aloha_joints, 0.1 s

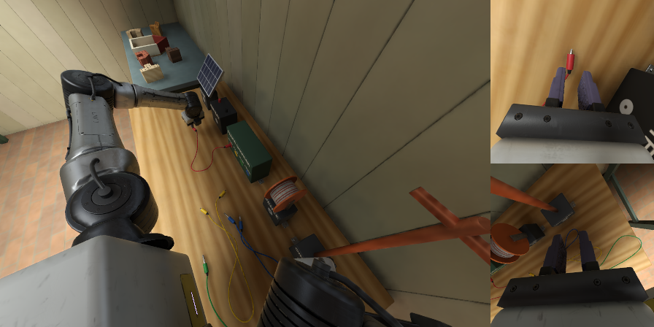R joints 121 10 -94 138 98 -94 150, 296 -30 337, 43 -21 -88, -44 -90 0, 23. L joints 75 101 -108 91 66 -60 104, 244 759 70, -8 38 -92, 98 21 0, 23. Torso joints 504. Base. Head 63 57. Camera 192 62 679, 25 48 -84, 89 -45 0
[1.314, 1.769, -1.887, 1.589, 1.156, -1.053, 1.818, 0.24, 2.113, 0.182, -1.638, 2.406, 1.716, -1.637, 2.623, 0.24, 0.504, 0.000, 0.000, 0.000, 1.099, 1.000]

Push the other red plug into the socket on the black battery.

[1.309, 1.751, -1.893, 1.535, 1.191, -1.064, 1.866, 0.24, 2.113, 0.182, -1.638, 2.406, 1.716, -1.637, 2.623, 0.24, 0.504, 0.000, 0.000, 0.000, 1.099, 1.000]
